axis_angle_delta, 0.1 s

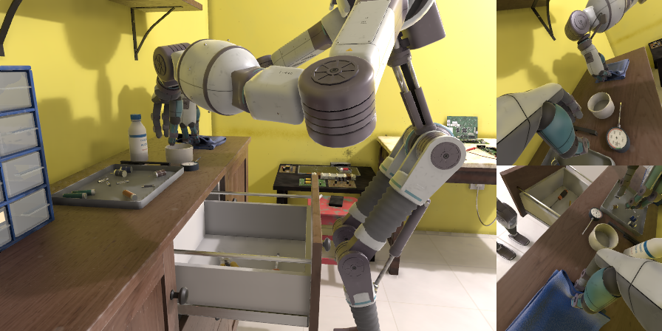R 647 -79 263, -1 -48 -87, -1 87 -48, 0, tips 21 41 155, 30 62 155, 6 61 153. L 630 223 332, 11 -13 -99, -63 75 -17, 44, tips 21 -26 153, 30 -90 154, 6 -90 154. Camera 233 1221 520, 16 -95 -26, -99 -16 -1

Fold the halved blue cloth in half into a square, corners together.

right position: 0.0 0.2 0.0; rotation: -0.01 0.00 1.00 1.7; gripper: 0.0; thumb: 0.2 2.1 -0.7; index: -0.1 -1.2 -0.5; middle: 0.0 -0.2 -0.1
left position: 0.0 0.0 0.0; thumb: 0.0 0.1 0.0; index: 0.0 -0.1 0.0; middle: 0.0 0.0 0.1
